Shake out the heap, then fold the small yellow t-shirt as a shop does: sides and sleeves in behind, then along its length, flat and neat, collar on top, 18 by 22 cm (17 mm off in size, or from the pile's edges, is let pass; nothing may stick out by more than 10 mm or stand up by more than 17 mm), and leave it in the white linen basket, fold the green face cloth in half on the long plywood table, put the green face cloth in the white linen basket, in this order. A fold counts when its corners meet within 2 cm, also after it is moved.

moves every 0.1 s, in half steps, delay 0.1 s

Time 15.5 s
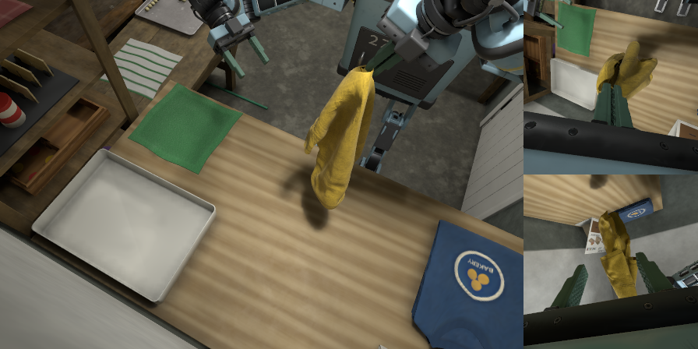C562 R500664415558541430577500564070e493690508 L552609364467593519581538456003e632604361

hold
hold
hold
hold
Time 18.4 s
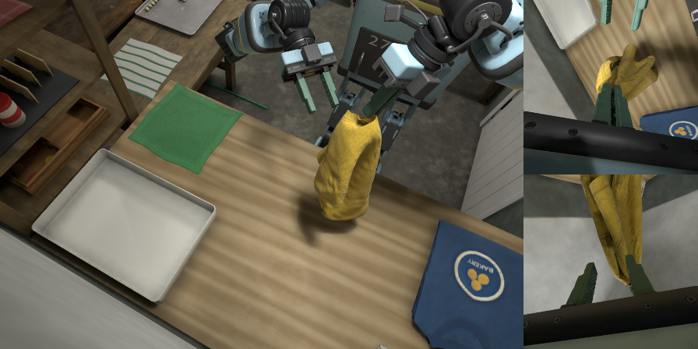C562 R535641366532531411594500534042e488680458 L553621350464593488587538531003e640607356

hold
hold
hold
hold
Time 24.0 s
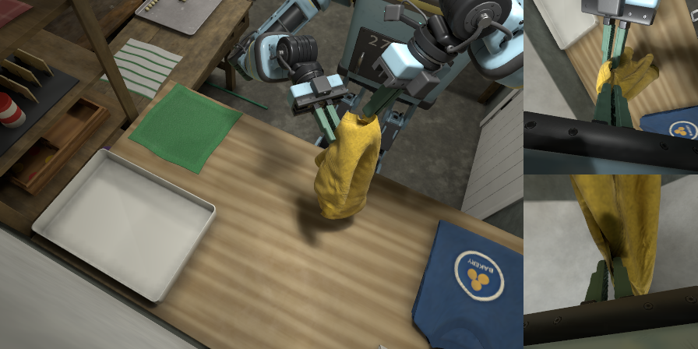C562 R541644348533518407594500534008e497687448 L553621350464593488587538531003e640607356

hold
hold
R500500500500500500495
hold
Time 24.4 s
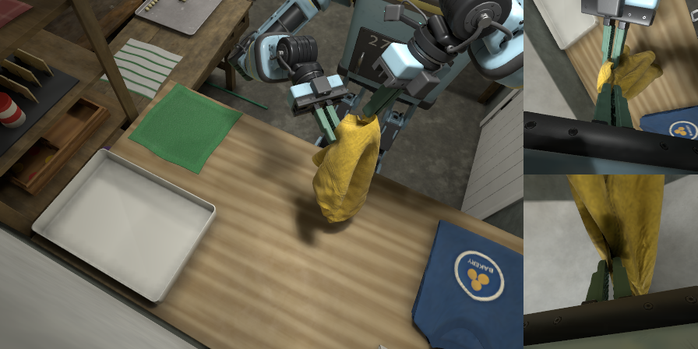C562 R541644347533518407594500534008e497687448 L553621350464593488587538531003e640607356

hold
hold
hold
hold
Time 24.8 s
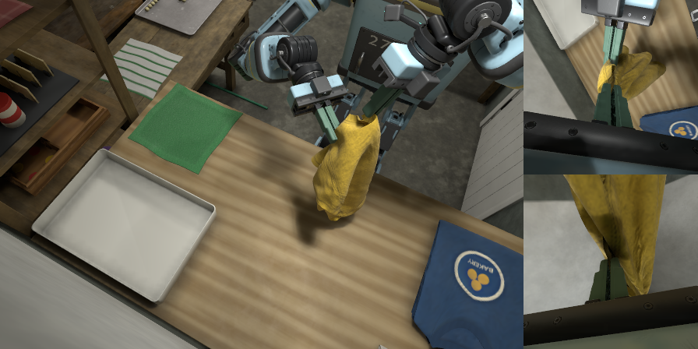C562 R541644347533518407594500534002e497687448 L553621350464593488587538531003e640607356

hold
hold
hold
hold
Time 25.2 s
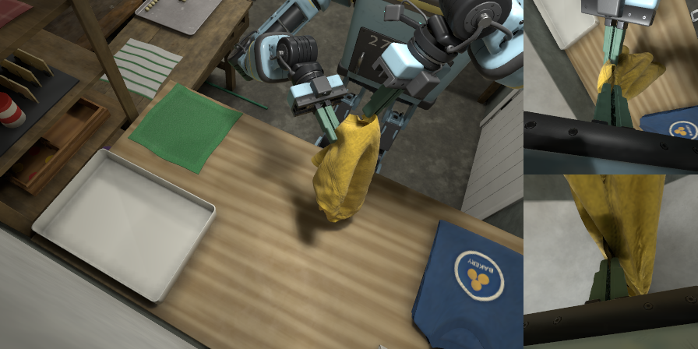C562 R541644347533518407594500534002e497687448 L553621350464593488587538531003e640607356

hold
hold
hold
hold
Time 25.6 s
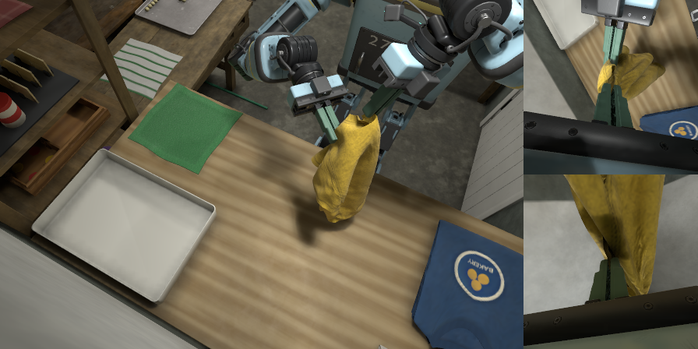C562 R541644347533518407594500534002e497687448 L553621350464593488587538531003e640607356

hold
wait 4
R492494510508490506500 L504500500500508500500
R485486523517480511500 L508500500500516500500
R481480529519476513500 L508500502500520500500
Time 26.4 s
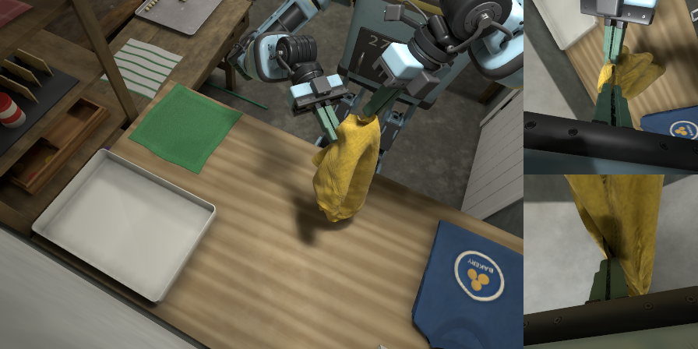C562 R540644348535520409593500536002e496685448 L553621350464593488588538529003e641607355

R481480531521476513500 L508500502500522500500
R481480531521476515500 L508500502500522500500
R483480529521474515500 L510500500500522500500
R483480529521474513500 L510500500500522500500
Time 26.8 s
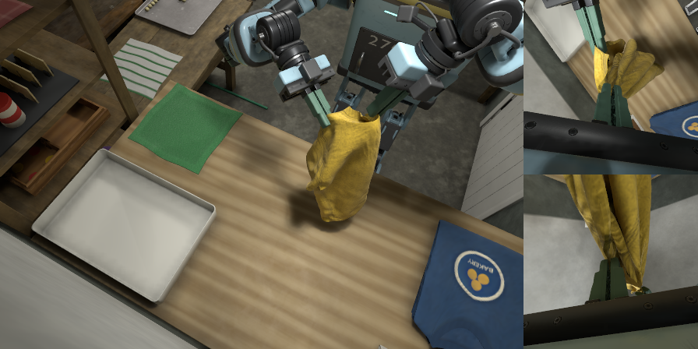C562 R536639355548537420585502552002e488673449 L555621350462592494591538514003e642609354

R481480529521476513500 L508500500500520500500
R481480529519476515500 L508500502500520500500e506498498
R483482527519478513500 L508500502500520500500
R489488517512486507500 L506498500500512500500
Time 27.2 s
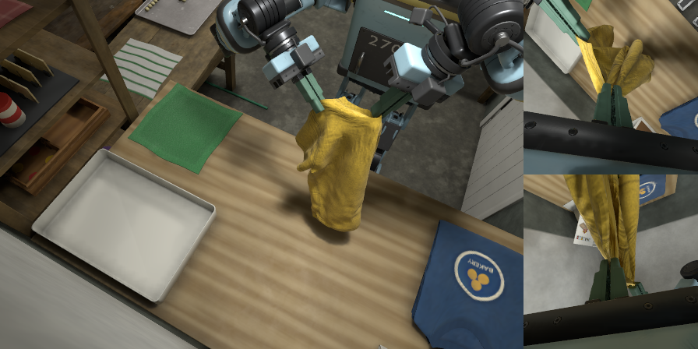C562 R533634361557552437573501568002e486662446 L557622350462593500593538500003e644610353

R496496506
hold
hold
hold
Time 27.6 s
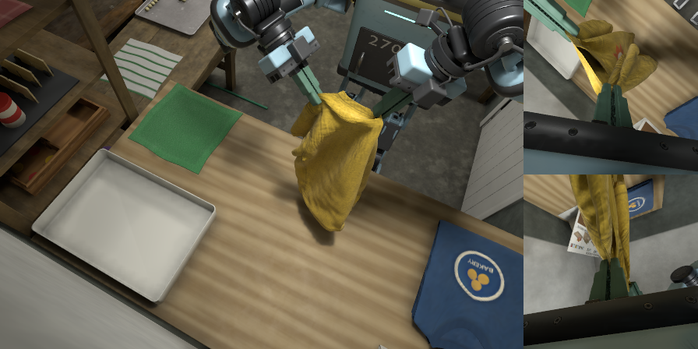C562 R531633364560557444569499573002e486658444 L557621350462593502592538495003e644610353

hold
hold
hold
hold
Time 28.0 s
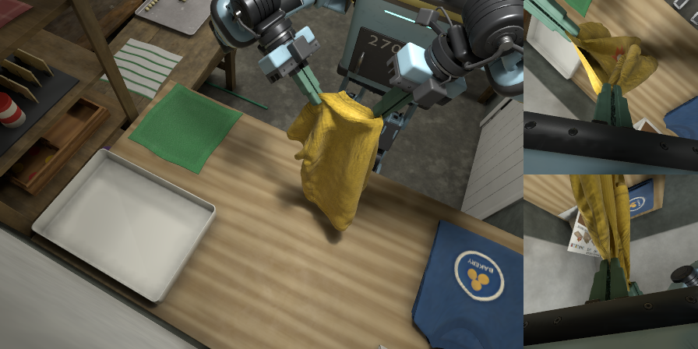C562 R532633363560557444569499572002e486658444 L557621350462593502592538495003e644610353

hold
hold
hold
hold
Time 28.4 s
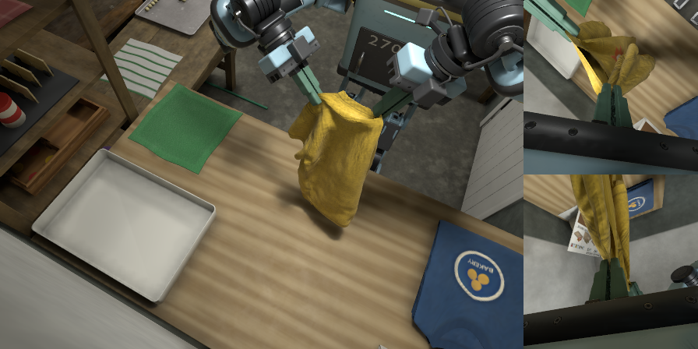C562 R532633363560557444569499572002e486658444 L557621350462593502592538495003e644610353

hold
hold
hold
hold
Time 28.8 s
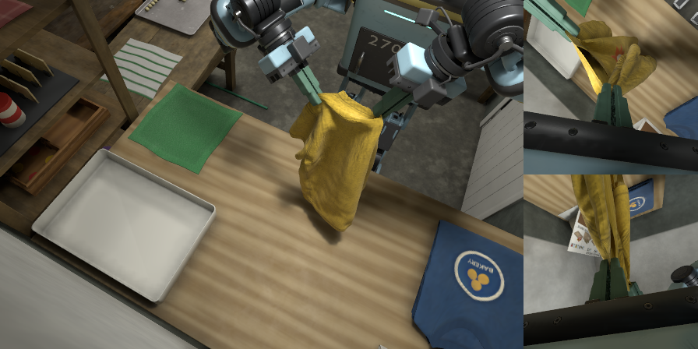C562 R531633363560557444569499572002e486658444 L557621350462593502592538495003e644610353

hold
hold
hold
hold
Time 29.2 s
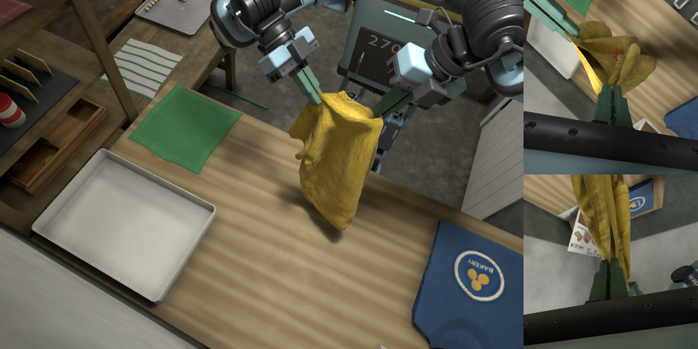C562 R531633363560557444569499572002e486658444 L557621350462593502592538495003e644610353

hold
hold
hold
hold
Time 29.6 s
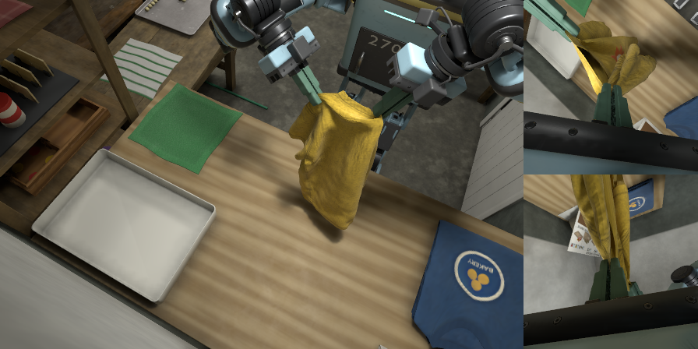C562 R531633363560557444569499572002e486658444 L557621350462593502592538495003e644610353

hold
hold
L502498500500500500512
L502496500500502500527
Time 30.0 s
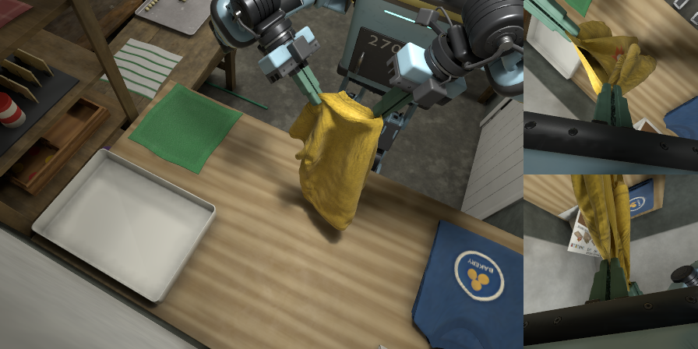C562 R531633363560557444569499572002e486658444 L557621350462593502592538495006e644610353

R500498500 L502496500
R500496500500498502500 L504498498498502500504
R502490498504496506500 L512500495488510499500
R504486498511496512500 L524500491478520499500
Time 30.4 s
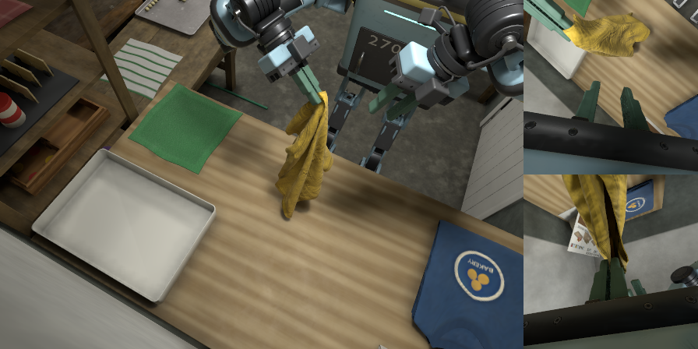C562 R531632364559558444568500573002e486658444 L558621350462593502592538493031e644610353

R508478496513496515500 L541504486474526497500
R510474492513494517500 L555506479474528497504
R514470489513494515500 L559508479474528497500
R514468489513496515500 L559508479472526499500
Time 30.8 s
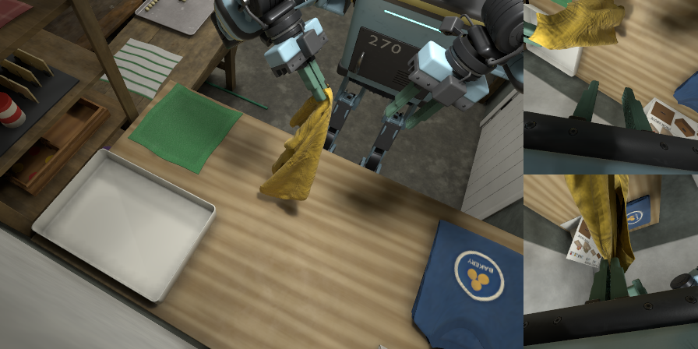C562 R533627362555569453565500576002e488648438 L568622346463592491589533468035e652611350

R512470489513496515500 L553510486472526497500
R512474491511494516500e523442475 L544512490474526499500
R512480491509494514500e519446483 L530512497478522505500
R512484491509496512500e518452489 L522514499480518511500
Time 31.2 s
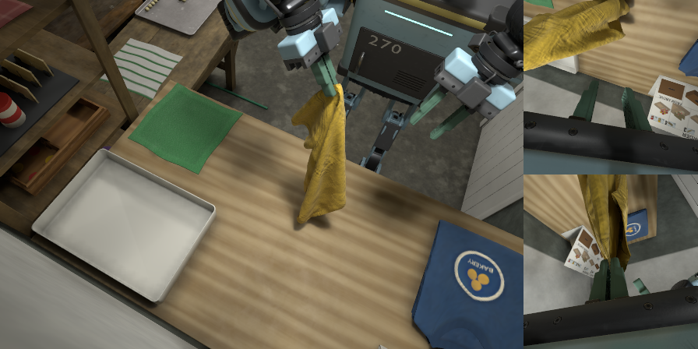C562 R536621360548579462562500578002e494636431 L578624343460589480581524446035e664614348

R512486491506496510500e518456489 L520514503483516513500
R512486491506496510500e520460489 L520518503483516515500
R512486491506498510500e521460487 L518520503483516515500
R512486491506498510500e522460489 L518522505483516515500
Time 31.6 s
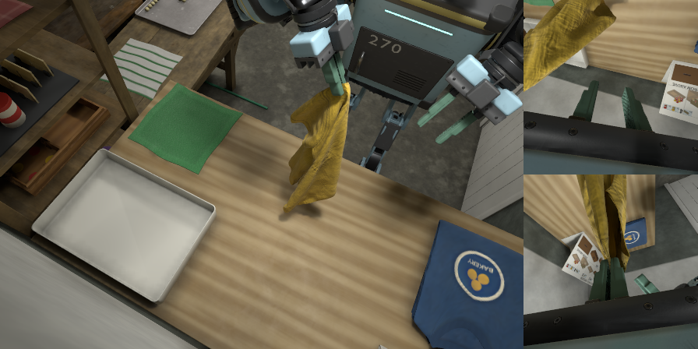C562 R538618358543584468560500580002e498626429 L582628344448581473571523433035e675619346

R514488489506496510500e525462487 L518524505483516515500
R514488491507496512500e527462487 L518524505483516515500
R514490491507496512500e528462489 L516528505483516515500
R512492491506496510500e528464489 L516532507483516515500
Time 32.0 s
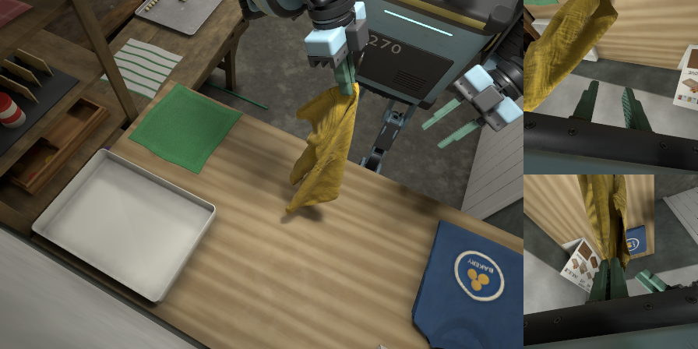C562 R541615356537589473558500582002e503618426 L586633345437571470560521422035e687627346

R514492491506496510500e530464491 L516532509483516515500
R514494491506498510500e530470491 L514534509483516515500
R508496496504498506500e518482495 L514536509483516515500
L515540511485516515500
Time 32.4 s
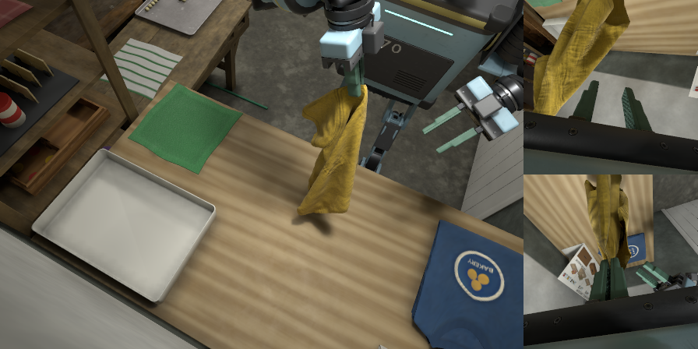C562 R544614354531593479555500583002e509611424 L589640347425560470548516413035e698635349

L513540511483516515500
L513542511483516515500
L513544513483516515500
L513546515483516515500
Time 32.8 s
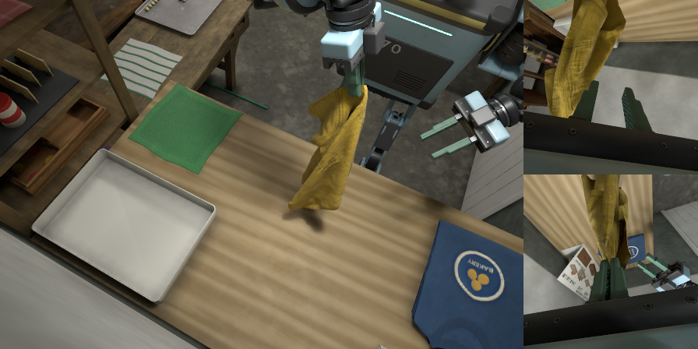C562 R544614355531593479555500583002e510610424 L592649349416547473535509407035e710644354

L511548516483516515500
L509544514485516513500
L506528510490510508500
hold
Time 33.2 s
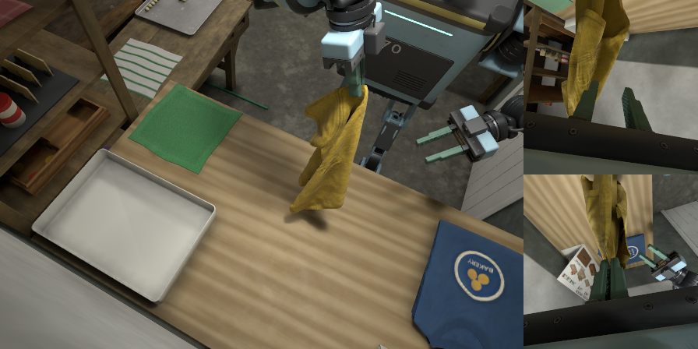C562 R544614355532593479555500583002e510610424 L594658353409535478524501403035e720650361

hold
L500500500500500500500
L500500500
hold
